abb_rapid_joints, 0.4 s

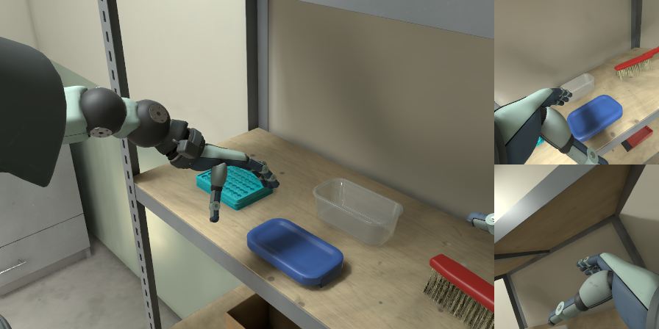R joints 143 68 64 118 8 9 8, 514 -143 319, 31 95 -5, 90 -28 35, 81, tips 13 -10 103, 18 89 104, 3 90 105, -11 90 102. L joints 170 53 24 110 32 -22 -19, 506 244 125, 6 -48 -87, -100 -1 -7, 81, tips 13 23 96, 18 -102 96, 3 -102 97, -10 -103 94. Torso joints 782. Camera 57 -291 582, 57 67 -48, 76 -65 -2
T_ROB_R: MoveAbsJ [143.0,68.3,64.1,117.8,7.9,8.6,7.5], vmax, fine, tool0;
T_ROB_R: g_MoveTo 80.6;
T_ROB_R: Set_thumb [12.5,-10.3,103.3];
T_ROB_R: Set_index [17.8,89.0,104.3];
T_ROB_R: Set_middle [3.3,89.6,105.3];
T_ROB_R: Set_ring [-10.6,89.9,102.2];
T_ROB_L: MoveAbsJ [169.9,53.2,24.1,110.2,31.8,-22.0,-19.1], vmax, fine, tool0;
T_ROB_L: g_MoveTo 80.6;
T_ROB_L: Set_thumb [12.8,23.2,96.1];
T_ROB_L: Set_index [17.8,-102.1,96.1];
T_ROB_L: Set_middle [3.1,-102.5,97.3];
T_ROB_L: Set_ring [-10.2,-103.0,93.8];
Set_torso [781.8];

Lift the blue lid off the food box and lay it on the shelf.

Stop;
